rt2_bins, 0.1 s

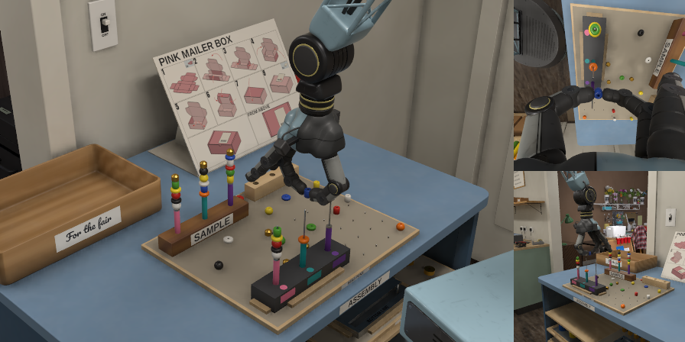R 576 132 192, 6 2 -100, 94 32 6, 10, tips 0 -20 158, 30 111 168, 0 14 160, -30 111 167. Camera -453 796 919, 77 -42 -49, -47 -88 1

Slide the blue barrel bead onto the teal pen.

0 127 129 127 128 128 128 255 128 128 128 128 128 128 128 128 128 128 128 128
